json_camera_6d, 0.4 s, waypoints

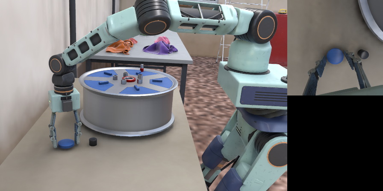R -278 157 1146, -5 94 34, 90 -11 43, 67. Base. Camera 567, 5 -94 -33
{"arm": {"position": [-0.278, 0.157, 1.146], "rotation": [-0.439, -0.325, 0.838, 0.897, -0.111, 0.427], "gripper": 0.067}, "base": [0.000, 0.000, 0.000]}

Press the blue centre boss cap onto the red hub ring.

{"arm": {"position": [-0.278, 0.157, 1.147], "rotation": [-0.439, -0.326, 0.837, 0.897, -0.111, 0.427], "gripper": 0.027}, "base": [0.000, 0.000, 0.000]}
